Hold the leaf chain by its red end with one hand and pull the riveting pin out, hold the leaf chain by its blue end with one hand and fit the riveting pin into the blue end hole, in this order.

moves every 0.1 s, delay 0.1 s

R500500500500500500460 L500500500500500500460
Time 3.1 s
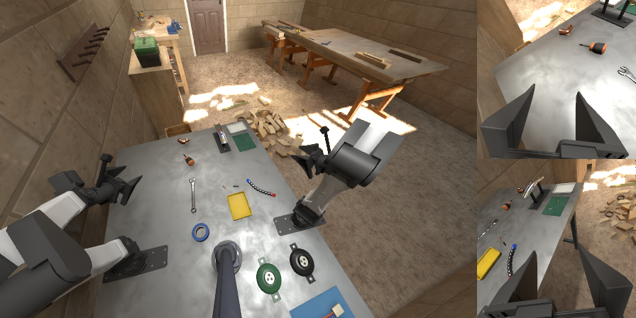C551 R557633368431555546565519574075 L390634342516562577584533457075

R500501498500499499460 L508498500501505503460
R500502495500497498463 L521496500503514509460
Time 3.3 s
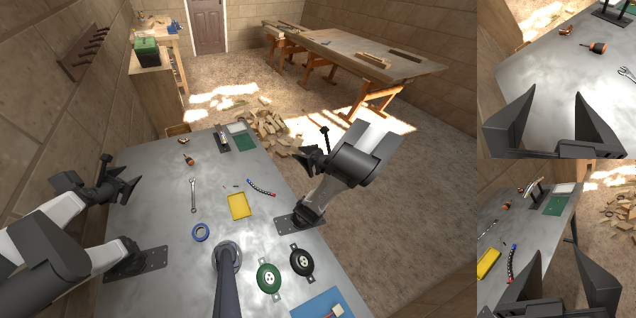C551 R557633368431555546565519574048 L391634342516562577583533456061

R498503492499494496500 L534496498504522514482
R497504489499493495500 L543498497505528518500
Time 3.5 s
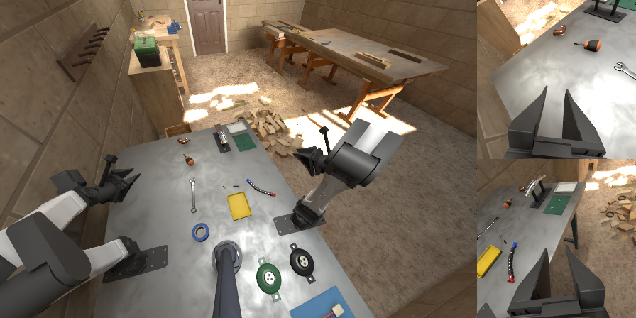C551 R556633367430556545563518576023 L395634342520562576576540448032

R497504488500492494500 L546500497506531519500
R496504487501491494500 L547501497507532520500
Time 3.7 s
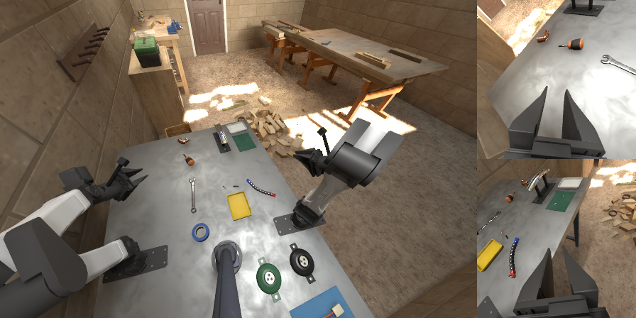C551 R555634365430558542560517578022 L402635341525562574564547439032

R495505485501491494500 L547502498508531519500
R494505483501491495500 L547503498508531518500
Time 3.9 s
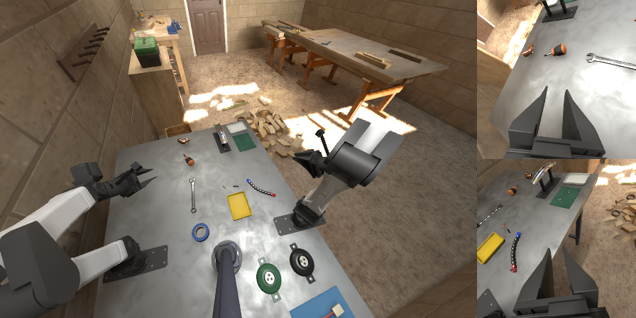C551 R554635362429561537555514582022 L414635340535563570537559428032

R493505482501491495500 L547504498509532517500
R491505482500490495500 L549504499510532517500
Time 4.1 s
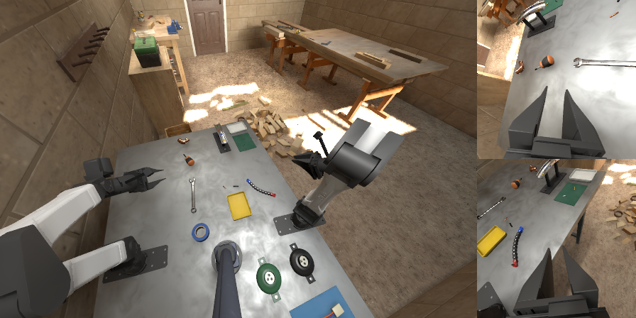C551 R553636359429562533550512586022 L423636339542563565514566426032

R492505483500489495500 L549503499511532517500
R493505483500489495500 L549503498513532516500
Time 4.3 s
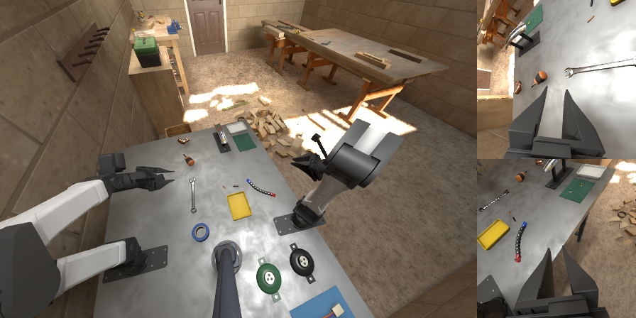C551 R551636356429564528545510589022 L433637339549564558490571430032

R493505483501489495500 L549503498514532515500
R493505484501490496500 L549504498514532514500
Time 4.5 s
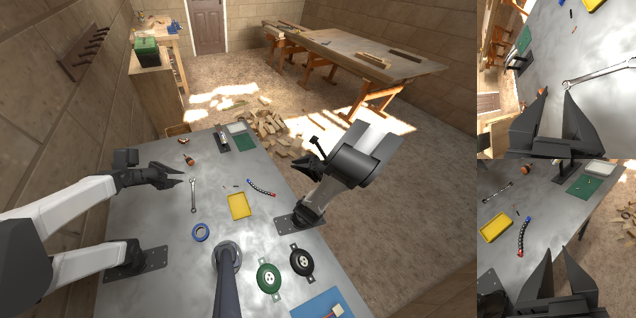C551 R550637353429566524538508592022 L443638338555565552469574441032

R493505484500490496500 L549502499515532513500
R493505483500489496500 L548502498516532512500
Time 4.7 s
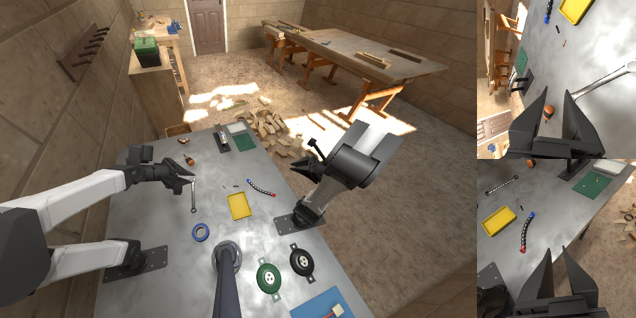C551 R549638350429568520533506594022 L453639337560566545450575457032

R493504483501489496500 L548503496516532511500
R493504483501489497500 L547505495515532511500
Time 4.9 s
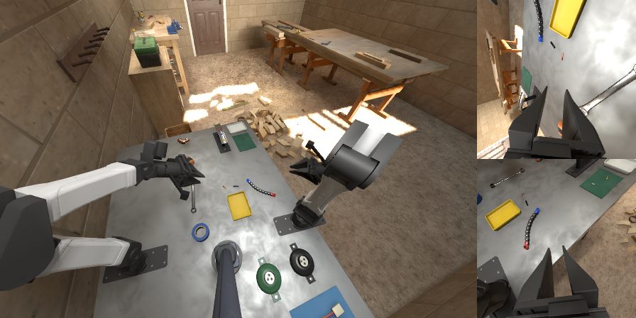C551 R548639347430569515526505596022 L462640336564566538437574477032

R493504484500489497500 L548505495516532510500
R493505484500488497500 L547505495516533509500
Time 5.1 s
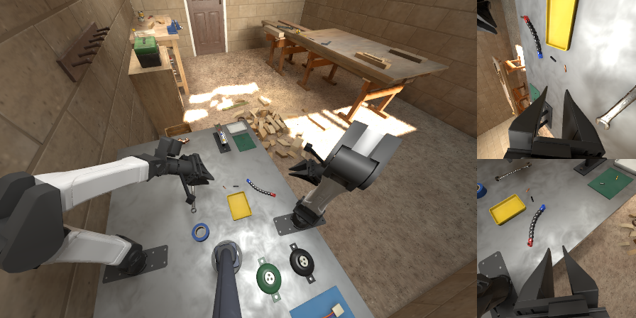C551 R547640345430571511520504598022 L471640334567567531429571499032

R493505484500488497500 L547505494516533508500
R493504484501489497500 L546505493516533506500
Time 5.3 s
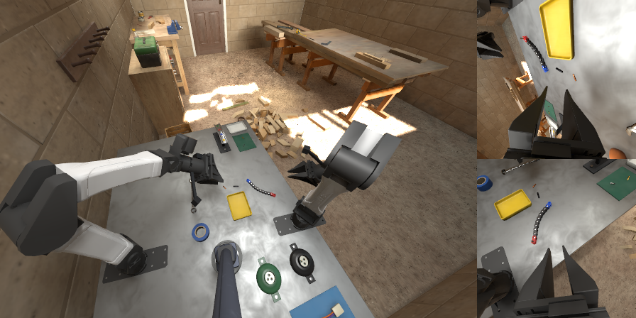C551 R546641342431572506512503599022 L481641333570568523428566523032

R494503484501489498500 L546504491516534505500
R495504485501488498500 L545505491516534505500
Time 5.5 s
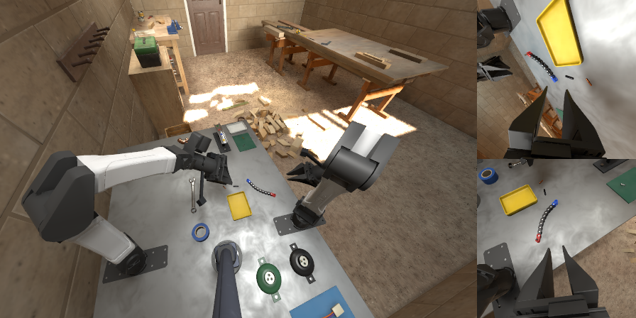C551 R544641339432573502506502600022 L490642332572568515434559546032

R495504485500488498500 L544505492517534504500
R494504485500488498500 L542505492516534502500
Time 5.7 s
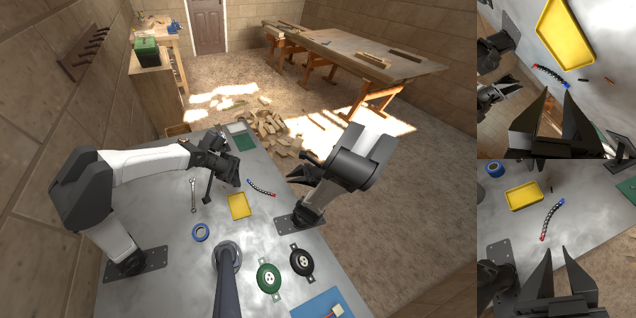C551 R544642337432574498498501600022 L498642331572569507445550567032

R494505485499488499500 L541504492516534501500
R495505485499488500500 L540504493516534501500
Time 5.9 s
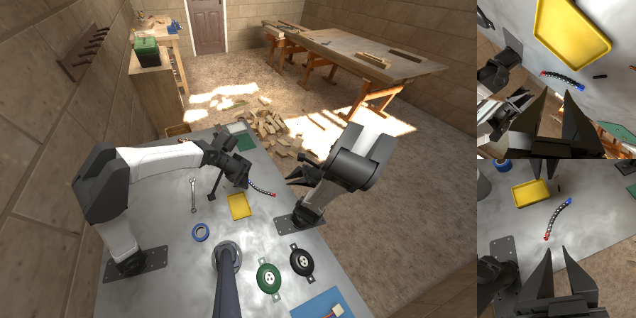C551 R543643335433574493490501600022 L506643330572569499462541583032

R495504486498488500500 L538504493516534500500
R495504486498488500500 L536505493516533499500
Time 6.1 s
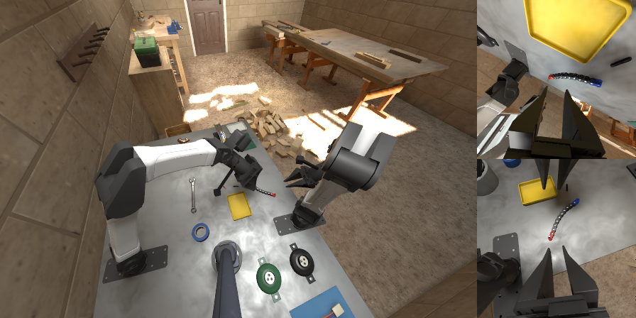C551 R542643332434574488483501599022 L514643329570570491482530594032

R496503487499489500500 L531506493514530498500
R497503489499491500500 L526505493511525498500
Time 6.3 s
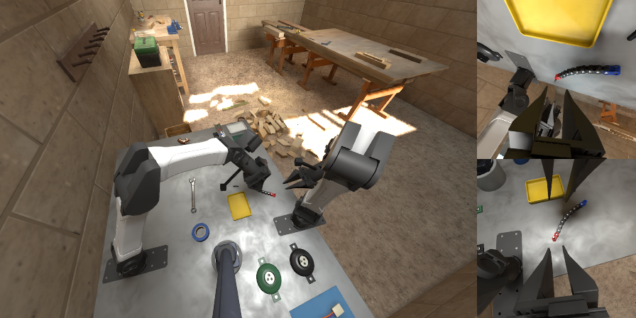C551 R541644330436574482475502597022 L521643329569571484503519598032

R498502493499494500500 L517504495506517499500
R498501495
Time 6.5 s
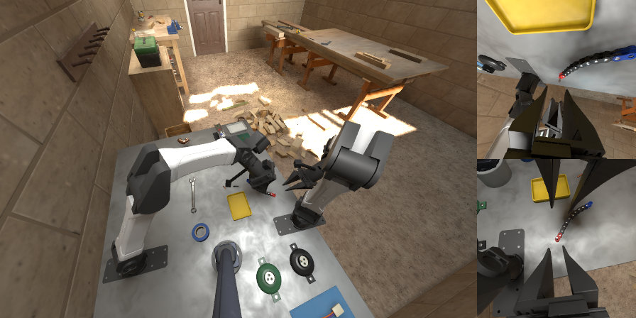C551 R541644329437575480471501596022 L525644328567571479518512598032

L503504497500503500500
hold
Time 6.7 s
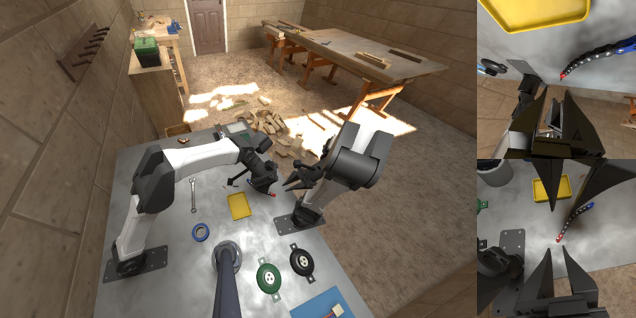C551 R541644328437575479470501595022 L526644328566572478522510597032

hold
R499501497499499500490 L502505497499502500492
R496506499499503499500 L505514497501505499500
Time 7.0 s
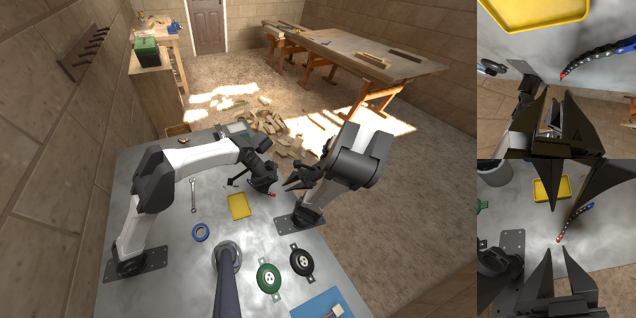C551 R541644328437575479470501595021 L526644328566572478522510597030

R494511501498508498500 L509523498503508497500
R491513501498510498500 L511527499505510496500
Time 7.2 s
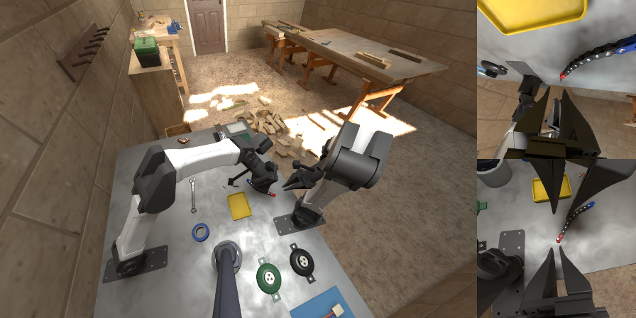C551 R540646328437575480473503596012 L527646328566571477525508596024

R491513501497510498500 L512526500505511496500
R491511500497507499500 L513519501504508497500
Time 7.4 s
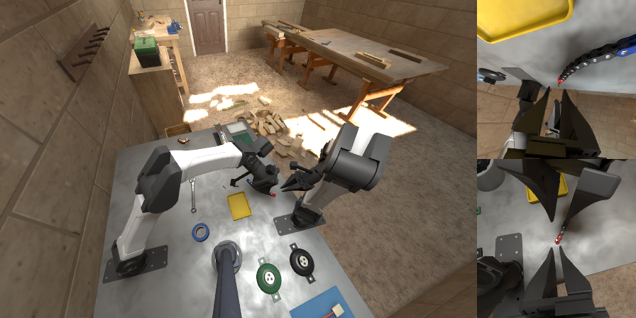C551 R538648329437576483480505598012 L529650328567570475531503595024

R493509499497504500500 L512512502502505497500
R495505499498502501500 L510505501502503497500
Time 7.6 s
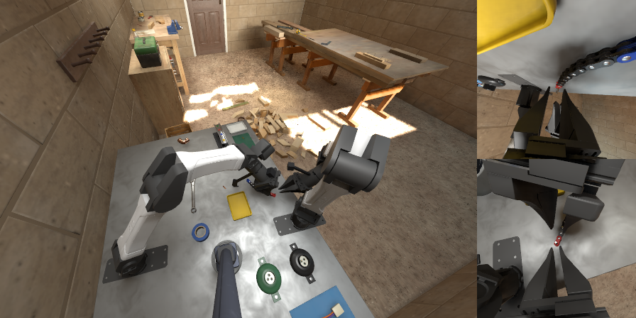C551 R537651328437576483484508598012 L531653328567570474535501594024

hold
hold
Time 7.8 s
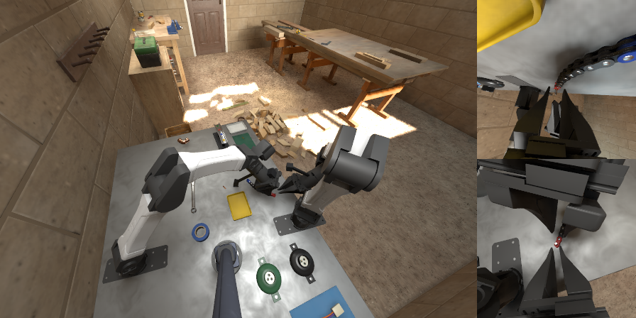C551 R537651328437576483485509598012 L532653329568569474536499593024

L504502500
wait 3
L501507502499501501500
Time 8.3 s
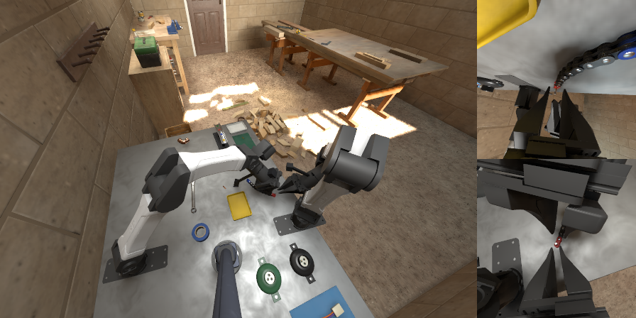C551 R537651328437575483485509598012 L532653329568569474536499593024

L499511505498501502500
L500508501501502501500
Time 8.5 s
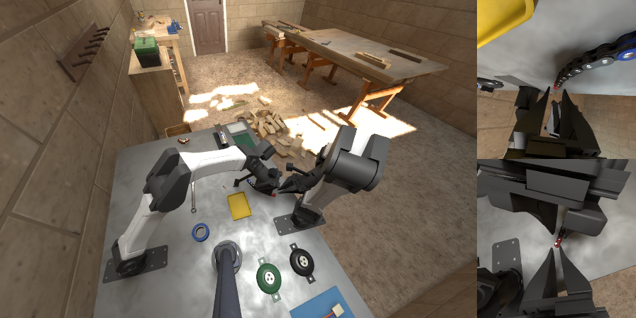C551 R537651328437575483485509598012 L532654330567569474537500593024

L501504499504501500497
L500507503502499500500
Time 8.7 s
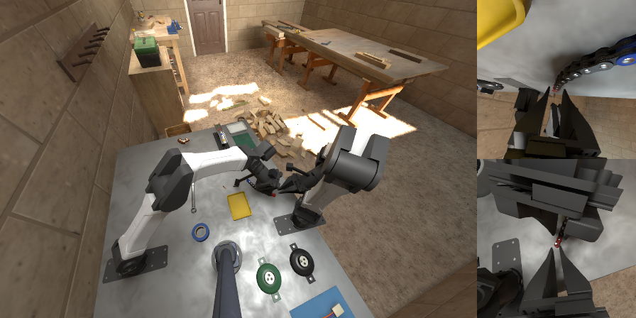C551 R537651328437575483485509598012 L533655329567570474538499593024

L498509504499499500500
L500506501497500500497
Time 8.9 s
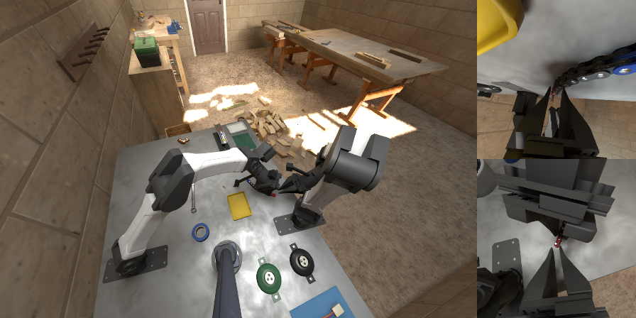C551 R537651328437575483485509598012 L532657331567570475537498593021

L498507499496500501500
L498507499496500501497
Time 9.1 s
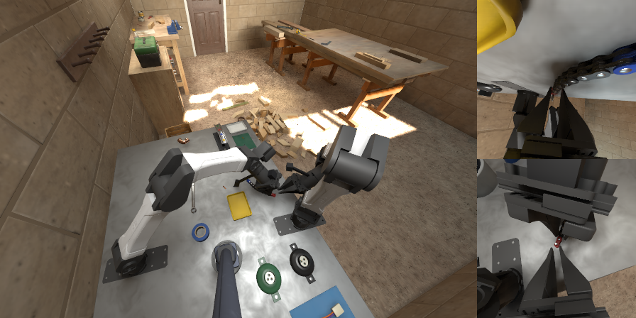C551 R537651328437575483485509598012 L532657330567569474537499593018

hold
L499506501497499501497
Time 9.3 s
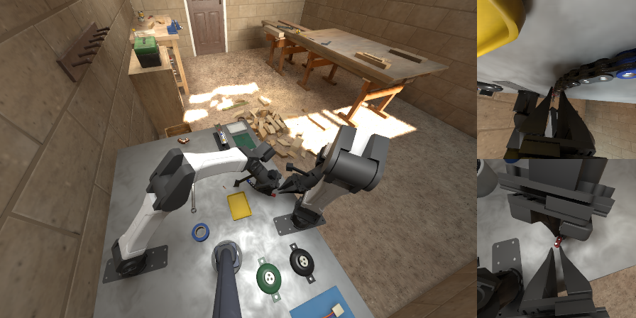C551 R537651328437575483485509598012 L532657330567569472537501593015

L499505502497499501500
L499505502497499501497
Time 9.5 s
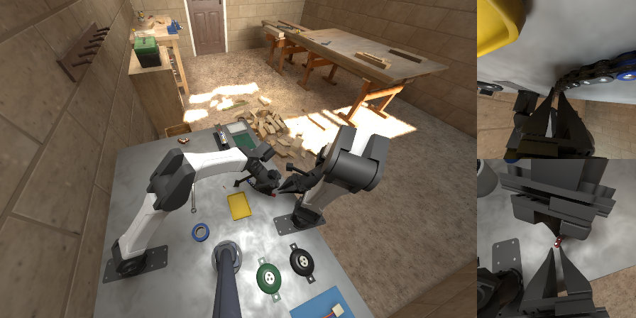C551 R537651328437575483485509598012 L532657330567569472537502593012

hold
hold
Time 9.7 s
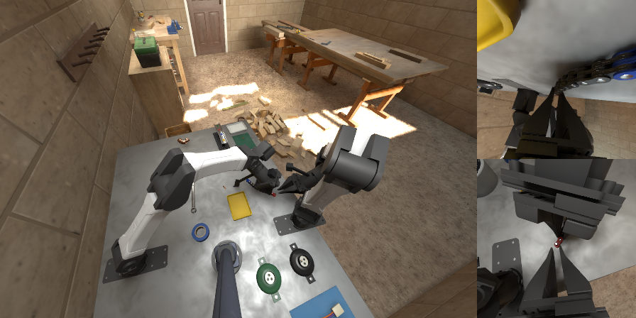C551 R537651328437575483485509598012 L532657330567568472537502593011

hold
R494501499500501501500
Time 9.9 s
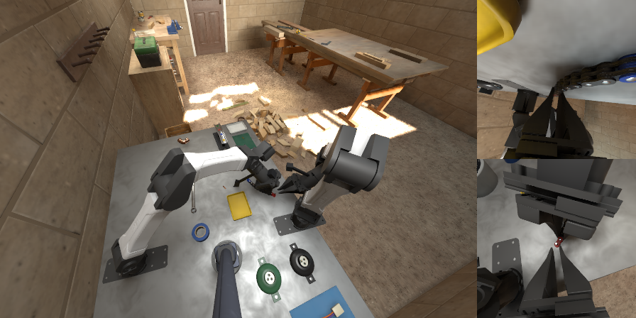C551 R537651328437575483485509598012 L532657330567569472537502593011

R491503498501501501500
R490503498
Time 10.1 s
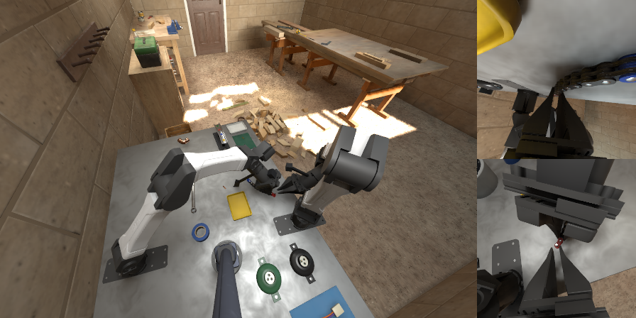C551 R536652328436575483485509598012 L532657330567569472537502593011

R492502499501501501500
R494502499500501501500
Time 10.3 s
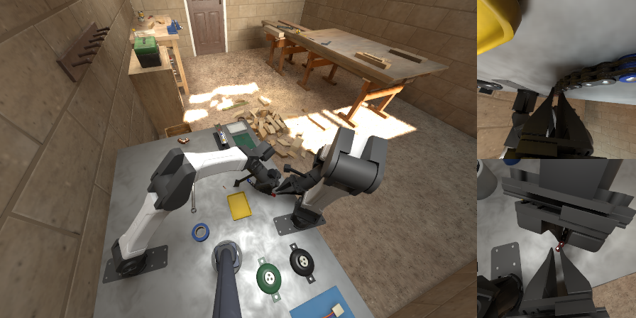C551 R534652327436575484485509599012 L532657330567569472537502593011

R496503500499501501500
R498505501499500501500
